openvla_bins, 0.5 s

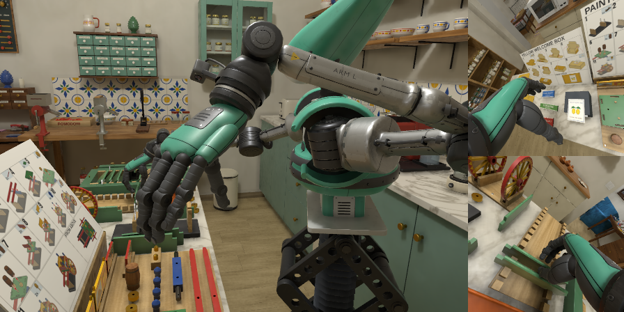R -363 123 1244, -2 97 25, -98 3 -19, 14, tips 15 32 125, 24 61 125, 6 61 126, -10 40 66, -21 39 60. L -57 69 418, -3 97 26, 72 -16 68, 96, tips 15 12 123, 21 -106 124, 4 -106 125, -13 -107 122, -28 -104 102. Base. Camera 1366, 2 -97 -25

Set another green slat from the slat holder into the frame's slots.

129 130 129 128 128 128 12 128 130 128 128 124 128 128 126 128 128 128 128 128 128 128 128 128 128 128 128 128 255 128 128 128 128 128 128 128 128 128 128 128 128 128 128 128 128 128 128
